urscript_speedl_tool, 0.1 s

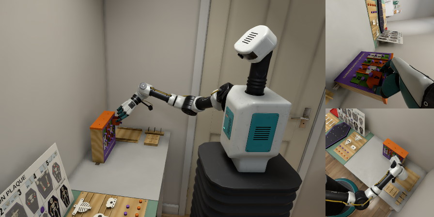R -235 630 1302, -72 69 7, -11 -1 -99, 24, tips 15 20 124, 15 73 125, 6 45 63, -10 43 56, -22 42 51. Base. Camera 831, 2 39 92, 100 -5 0

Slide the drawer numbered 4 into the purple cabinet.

speedl(in_tool([-0.026, -0.002, 0.029, 0.00, 0.00, 0.00]), a=5)
rq_move(232)
set_thumb([0.000, 0.000, 0.000])
set_index([0.000, 0.000, 0.000])
set_middle([0.000, 0.000, 0.000])
set_ring([0.000, 0.000, 0.000])
set_little([0.000, 0.000, 0.000])
set_base([0.000, 0.000, 0.00])
